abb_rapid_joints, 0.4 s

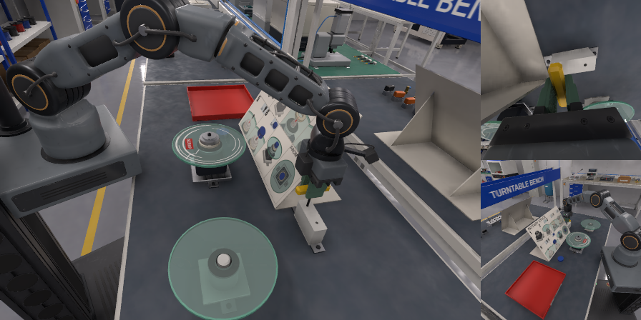R joints 50 55 59 0 65 -27, 443 -461 113, 0 -1 -100, -40 -92 1, 17. Torso joints 557. Base. Camera 51 -678 511, 50 60 -63, 80 -60 6
MoveAbsJ [50.2,55.4,59.4,-0.3,64.8,-26.8], vmax, fine, tool0;
g_MoveTo 17.3;
Set_torso [557.1];
Set_base [0.0,0.0,0.0];

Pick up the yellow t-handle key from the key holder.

MoveAbsJ [50.2,52.0,57.5,-0.3,70.2,-26.6], vmax, fine, tool0;
g_MoveTo 0.1;
